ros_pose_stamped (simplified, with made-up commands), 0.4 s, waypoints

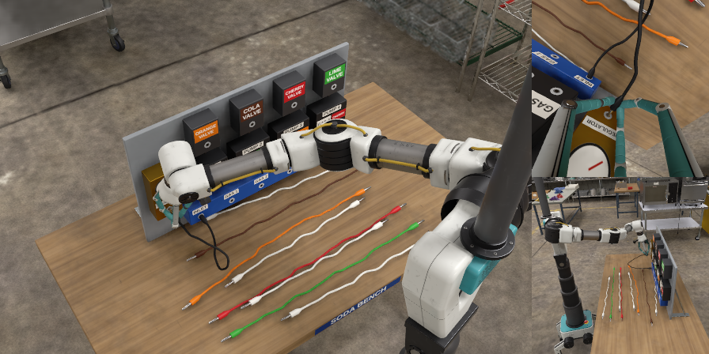R 730 106 161, 26 -4 -96, 17 99 0, 7, tips 0 -17 199, 4 4 196, -6 3 197. Base. Camera -214 737 1492, 47 -50 -73, -73 -68 -1
pose: {position: {x: 0.7296, y: 0.1059, z: 0.1607}, orientation: {x: 0.085, y: 0.988, z: -0.011, w: 0.132}}
gripper: {position: 0.0070}
thumb: {thumb_x: 0.0000, thumb_y: -0.0175, thumb_z: 0.1992}
index: {index_x: 0.0037, index_y: 0.0039, index_z: 0.1963}
middle: {middle_x: -0.0058, middle_y: 0.0035, middle_z: 0.1973}
base: {forward: 0.0000, left: 0.0000, turn_left: 0.000}

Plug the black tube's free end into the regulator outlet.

pose: {position: {x: 0.7314, y: 0.1057, z: 0.1633}, orientation: {x: 0.085, y: 0.987, z: -0.012, w: 0.137}}
gripper: {position: 0.0199}
thumb: {thumb_x: 0.0000, thumb_y: 0.0201, thumb_z: 0.1817}
index: {index_x: -0.0036, index_y: -0.0176, index_z: 0.1889}
middle: {middle_x: 0.0023, middle_y: -0.0161, middle_z: 0.1900}
base: {forward: 0.0001, left: 0.0000, turn_left: 0.000}
